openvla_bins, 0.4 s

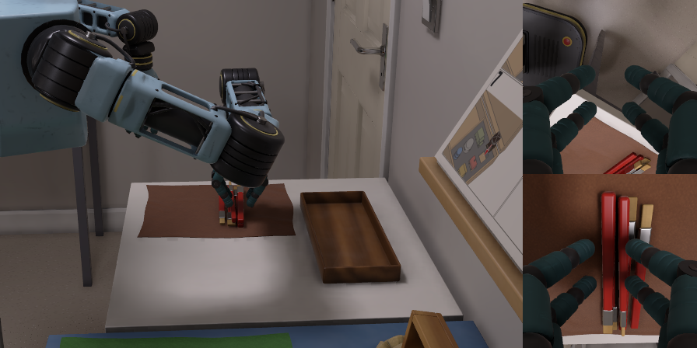R -42 43 1604, -1 93 37, -100 1 -5, 24, tips 19 -20 131, 19 21 131, -19 22 131, -19 -20 131. L -262 -102 1814, -1 93 37, 76 -23 61, 23, tips 19 20 131, 19 -20 131, -19 -20 131, -19 20 131. Base. Camera 678, 1 -93 -37

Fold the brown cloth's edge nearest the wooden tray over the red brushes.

141 121 119 128 128 128 55 128 128 128 128 128 128 128 128 128 128 128 128 190 148 103 129 169 144 52 128 128 128 128 128 128 128 128 128 128 128 128 128 128 128
